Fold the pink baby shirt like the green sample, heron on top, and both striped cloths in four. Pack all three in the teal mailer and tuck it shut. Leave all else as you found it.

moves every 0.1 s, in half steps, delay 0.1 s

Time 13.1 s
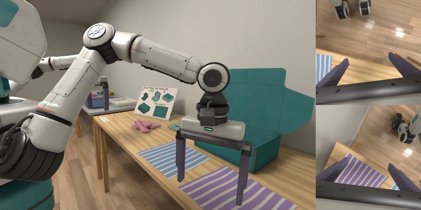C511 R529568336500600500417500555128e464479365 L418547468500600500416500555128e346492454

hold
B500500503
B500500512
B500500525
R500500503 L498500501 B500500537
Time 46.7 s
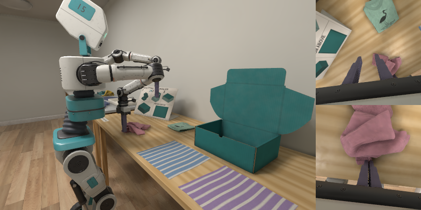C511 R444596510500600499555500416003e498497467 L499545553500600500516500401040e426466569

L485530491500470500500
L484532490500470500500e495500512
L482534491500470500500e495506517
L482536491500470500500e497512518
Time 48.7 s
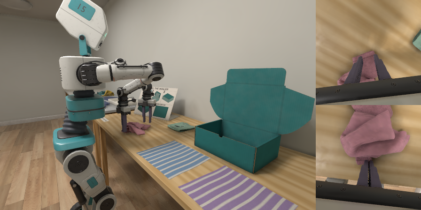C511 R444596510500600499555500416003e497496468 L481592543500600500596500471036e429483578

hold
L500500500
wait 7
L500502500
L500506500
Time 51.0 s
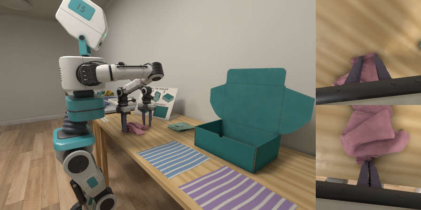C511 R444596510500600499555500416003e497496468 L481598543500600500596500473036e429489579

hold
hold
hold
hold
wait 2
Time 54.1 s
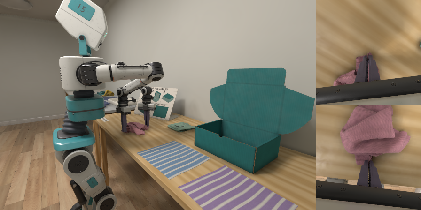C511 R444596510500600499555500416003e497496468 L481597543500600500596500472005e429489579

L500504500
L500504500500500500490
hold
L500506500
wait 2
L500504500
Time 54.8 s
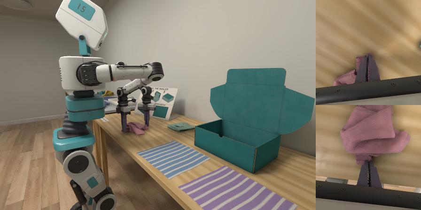C511 R444596510500600499555500416003e497496468 L481597543500600500596500472004e429489579

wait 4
R500498500 L504502505500506500500
R502494499 L507500512500512500500
R500488497500498500500 L512492521500522500500
R499482496500496500500 L517484527500532500500
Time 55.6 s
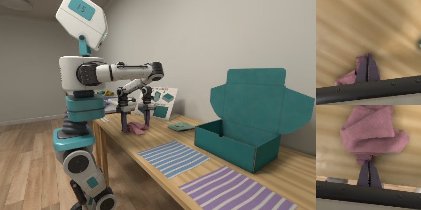C511 R444595510500600499555500416003e498496467 L482597545499600500594501466004e429490580

R501480494500496500500 L519478526500534500500
R502478496500496500500 L520476525500532500500
R500476497500494500500 L519474523500526500500
R500474497500494500500 L520472518499520498500
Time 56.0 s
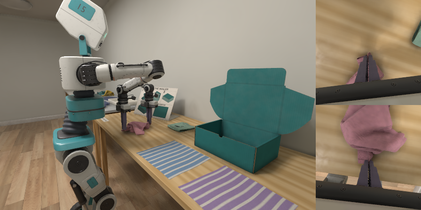C511 R444590509500600500558500418003e498492465 L486592551499600500583501444004e428490582

R502472496498496501500 L520470515502516499500
R503470497498494501500 L519468513500516500500
R502468499499494498500 L519466510500514500500
R502468499499494498500 L517464512500512500500
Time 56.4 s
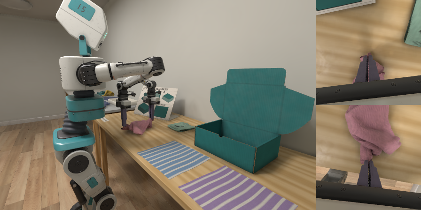C511 R445584508499600499561500421003e498488463 L490585554500600500575500434004e427488582

R502464499500492500500 L516460510500512500500
R503462497500492500500 L516460510500510500500
R504462499500494500500e497470487 L513458510500506500500
R503462500500494500500 L512458508500504500500
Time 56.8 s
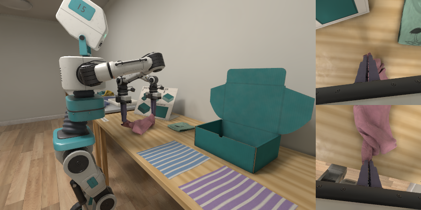C511 R445575508500600499566499425003e498482460 L494577556500600500570500428004e427485581

R500470500500494500500 L511468507
R500482500498496501500 L505482503500502500500
R503492500 L501492502
hold
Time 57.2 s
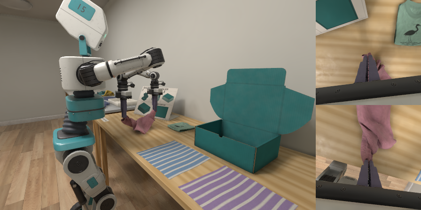C511 R446570508500600499568500427003e497480459 L496570557500600500568500427004e427484581

R500500500
hold
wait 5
R500490500 L500490500
R500478500502498499500 L500476500
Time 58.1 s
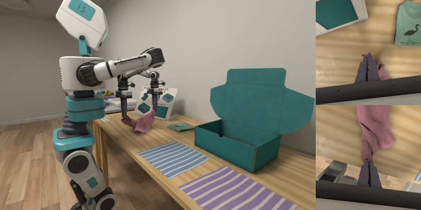C511 R446570508500600499568500427003e497480459 L496570557500600500568500427004e427484581

R500460500 L498456501500498500500
R500444500500498500500 L495442504
R500440500498496501500 L495438507500496500500
R500442500498494501500 L494440508500494500500
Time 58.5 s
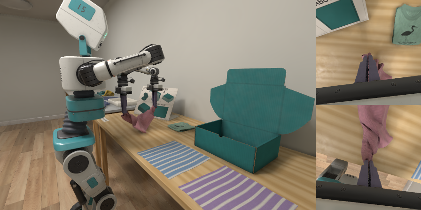C511 R446559508500600500569500428003e496474455 L495560558500600500569500428004e425477581

R501444502500492500500 L490444510501492502500
R501446502500490500500 L489446512501492502500
R501450502500490500500 L487448513500492500500
R501454502500490500500 L486452514498490501500
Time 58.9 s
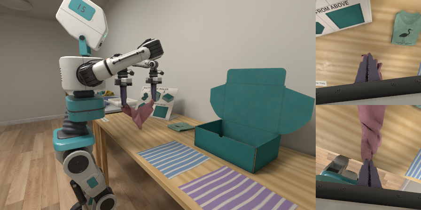C511 R446547508500600500574500433003e495469452 L493547560500600500574500432004e421471583

R504458502500488500500 L484456515498488501500
R508460501497486500500 L484460515500486500500
R516462500498482501500 L479460522500482500500e475470510
R522462498500476500500 L474462529500476500500
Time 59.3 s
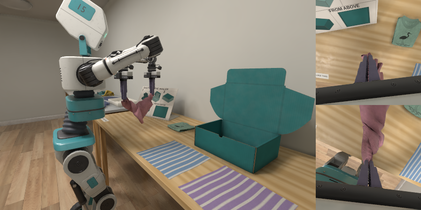C511 R447538508500600499580500440003e495467450 L490538564500600500580500440004e417466585

R533464496500470500500 L469462535500470500500
R540464496500468500500 L465466539501468502500
R546468496500464500500e504504473 L463468540501464502500
R550472498499462498500 L464472538498462501500
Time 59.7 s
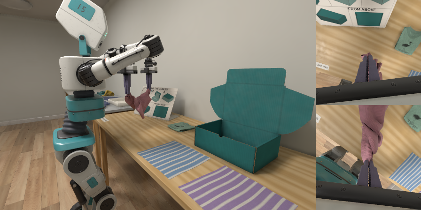C511 R455529507499600499592501460003e496468444 L483530572500600500592500460004e408460590

R550478501499464498500 L465476533498464501500
R548484505502464499500 L470482530501464502500
R546488509502466499500 L475488523501466502500
R546492512500468500500 L477492516500470500500
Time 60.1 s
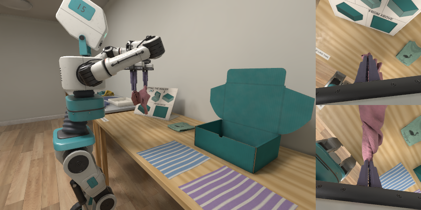C511 R466525508499600500599501487003e497471441 L476525579500600500599500487004e401457594

R545494515500470500500 L477494516500470500500
R545494517500470500500 L479494515500470500500
R546494519500470497500 L479496512500470500500
R549496519499470498500e498496507 L480496511501470502500
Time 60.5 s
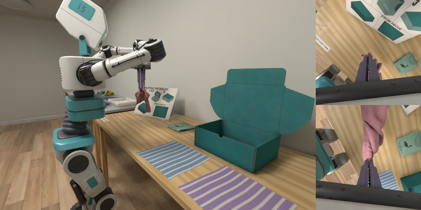C511 R476523511499600499599501510003e498474442 L471523583500600500599500510004e396455596

R552496522500470500500e494486505 L480496511500470503500
R553496527502470499500e498494510 L481496508498472501500
R554496528502470499500e501504517 L482496507500472500500
R554498528502470499500e499504521 L484498505500472500500
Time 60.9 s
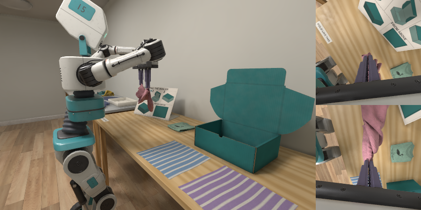C511 R488522516499600499595501533003e498473445 L467522585500600500595500532004e392453597

R557500531500472500500e493490523 L484498500500472500500
R557498531500474500500e493490526 L486498499500472500500
R541498526502480499500e496498521 L490500498500480500500
R524500517502486499500e497500513 L496500498500488500500
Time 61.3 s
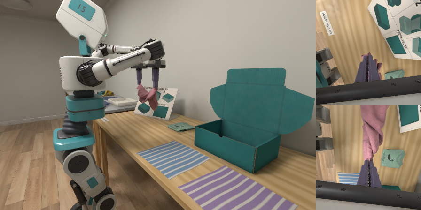C511 R500522522499600499586502551003e497472451 L463522585500600500586500552004e389452597

R511500507
L499500498500498500500
R500500500
hold
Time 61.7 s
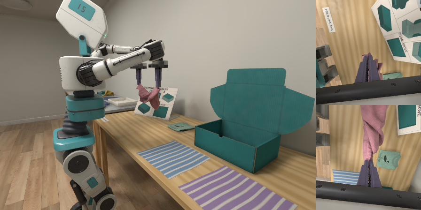C511 R502522524499600499584501555003e496472451 L463522585500600500584500555004e389451597

hold
hold
hold
hold
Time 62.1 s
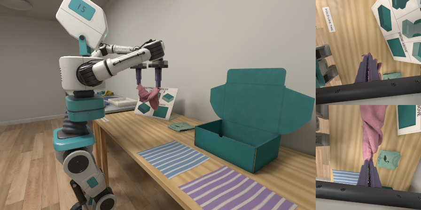C511 R502522524499600499584501555003e496472451 L463522585500600500584500555004e389451597

hold
hold
hold
hold
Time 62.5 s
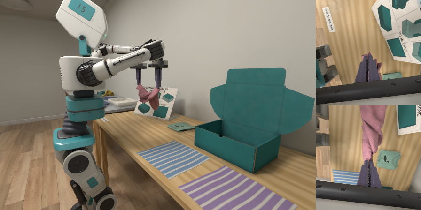C511 R502522524499600499584501555003e496472451 L463522585500600500584500555004e389451597

hold
hold
hold
hold
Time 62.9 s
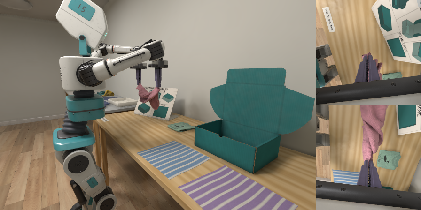C511 R502522524499600499584501555003e496472451 L463522585500600500584500555004e389451597

hold
hold
R502498499 L500498500
R505496496 L500496500
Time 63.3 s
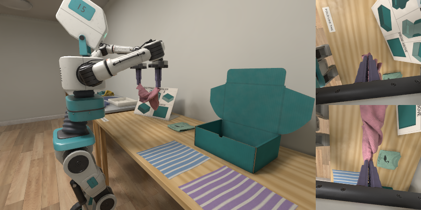C511 R502522524499600499584501555003e496472451 L463522585500600500584500555004e389451597

R505494493 L502494499
R506494492 L502494499
R506494492 L500494500
R506494492 L500494500
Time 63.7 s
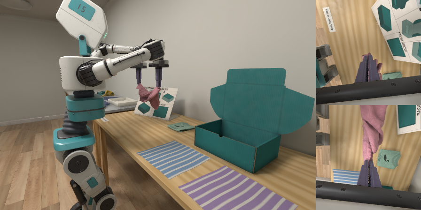C511 R503521522499600499584501555003e497472450 L463521585500600500584500555004e389451596

R504494492 L500494500
R505494491 L502494499
R506494492 L502494499
R506494492 L500494500
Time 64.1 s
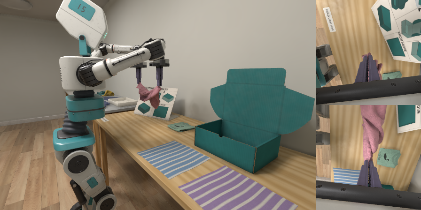C511 R504520520499600499584501554003e497472449 L463520584500600500584500555004e389451596

R505494493 L500494500
R504494492 L500494500
R505496491 L502494499
R506496492e497490490 L500494497
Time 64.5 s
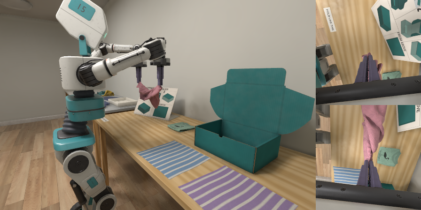C511 R506518519499600499584501555003e497471447 L463518584500600500584500555004e389450596

R506494492 L500494497
R506492492 L500494500
R506494492 L500494500
R506494492e496490493 L502494499
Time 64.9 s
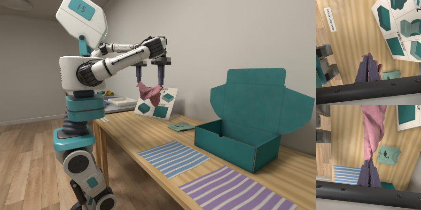C511 R507517517499600499584501555003e496470446 L463517584500600500584500555004e389450595

R505494493 L502494499
R505496493
R505496493 L500496500
hold
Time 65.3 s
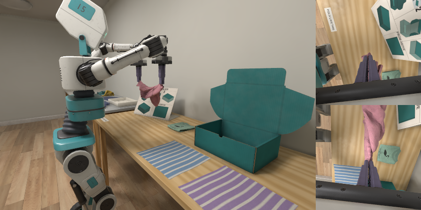C511 R508516515499600499584501555003e496468444 L464516584500600500584500555004e389450595

hold
hold
hold
hold
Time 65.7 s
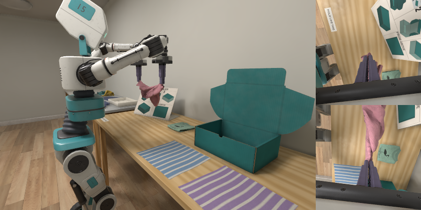C511 R508516515499600499584501555003e496468444 L464516584500600500584500555004e389450595

hold
hold
hold
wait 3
R492500496 L492500496
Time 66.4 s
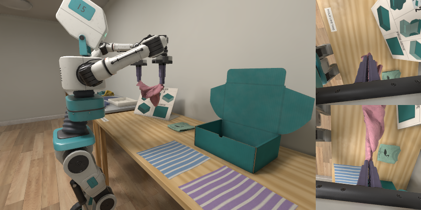C511 R508516515499600499584501555003e496468444 L464516584500600500584500555004e389450595

R482500494 L482500494
R466500489 L466500489
R450502486 L452502485e457488507
R446506485 L448504483
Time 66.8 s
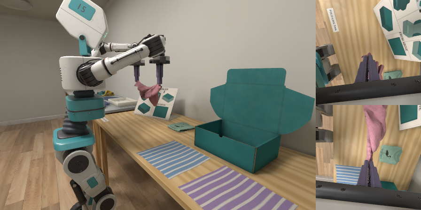C511 R501516513500600500584500555003e496468441 L457516582500600500584500555004e383448597

R449506482 L448506483
R451508481 L450508484
R451508481 L452508482
R452508480e496494483 L452508480
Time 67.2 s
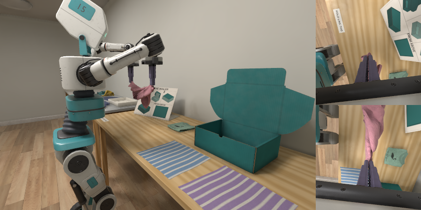C511 R490518509500600500584500555003e496468437 L445518578500600500584500555004e373447599

R454510478e495492481 L454510478
R457512476 L456512474
R457512473 L457512473e473508512
R455516470 L456516471e476518517
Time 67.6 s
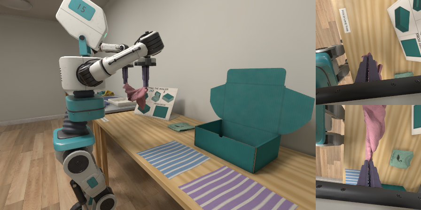C511 R480520504500600500584500554003e495467432 L435520573500600500584500555004e366448601

R453520468 L453520468
R453522468 L452522467
R452526467 L452524467
R453530468 L453528468
